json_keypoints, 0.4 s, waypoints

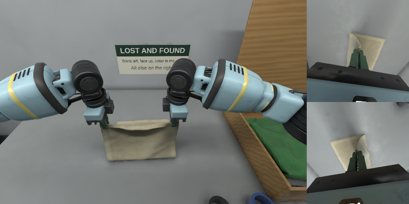R 506 -75 208, 8 0 -100, -100 -2 -8, 4. L 493 175 208, 7 0 -100, 100 1 7, 4. Base. Head 0 40. Camera 152 0 605, 77 0 -64, 0 -100 0
{"right": {"points": [496.6, -75.3, 327.7, 517.6, -74.5, 208.9, 493.5, -75.0, 207.1]}, "left": {"points": [484.8, 174.4, 327.8, 505.5, 175.0, 209.0, 481.3, 174.7, 207.3]}, "base": [0.0, 0.0, 0.000], "head": [0.001, 0.698]}

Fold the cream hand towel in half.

{"right": {"points": [532.4, -74.5, 300.1, 550.6, -73.8, 181.0, 529.1, -74.3, 179.7]}, "left": {"points": [519.6, 174.9, 299.6, 538.1, 175.6, 180.6, 515.8, 175.3, 179.2]}, "base": [-0.1, -0.6, 0.000], "head": [0.001, 0.701]}
